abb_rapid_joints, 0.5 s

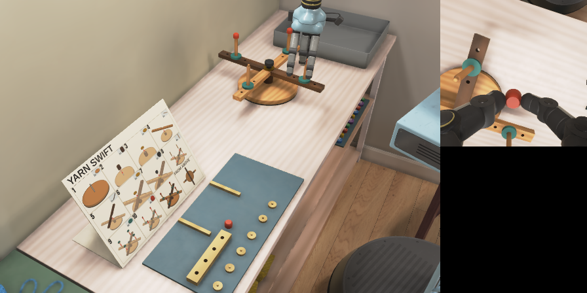R joints 26 29 33 120 -25 38 -96, 612 15 241, 0 1 -100, -50 86 1, 17, tips 0 -22 175, 30 97 176, 0 19 177, -30 95 176. Torso joints 581. Base. Camera -171 1125 1006, 55 -52 -65, -69 -73 -1
MoveAbsJ [25.8,29.4,32.9,119.7,-25.2,37.7,-96.1], vmax, fine, tool0;
g_MoveTo 17.1;
Set_thumb [0.0,-21.9,175.3];
Set_index [30.3,97.4,175.5];
Set_middle [0.0,18.5,177.0];
Set_ring [-30.3,95.2,176.0];
Set_torso [580.6];
Set_base [0.0,0.0,0.0];

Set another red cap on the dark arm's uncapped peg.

MoveAbsJ [32.0,31.6,32.6,112.5,-24.6,42.9,-104.7], vmax, fine, tool0;
g_MoveTo 2.7;
Set_thumb [0.0,-14.5,172.9];
Set_index [30.3,97.0,175.7];
Set_middle [0.0,8.3,173.2];
Set_ring [-30.3,95.5,175.9];
